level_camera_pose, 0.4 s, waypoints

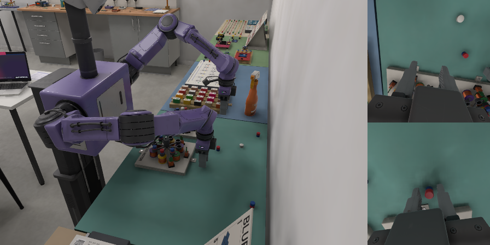R 75 709 836, 0 100 -1, -27 -1 -96, 32. L 178 586 1055, 0 100 0, -27 0 -96, 44. Base. Camera 732, 0 53 85, 100 1 0
R519677459500600499473499404032 L545647514500600500473500404044 B500500500

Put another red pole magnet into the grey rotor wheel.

R519678459499600500473500404000 L544646514501600500472500404044
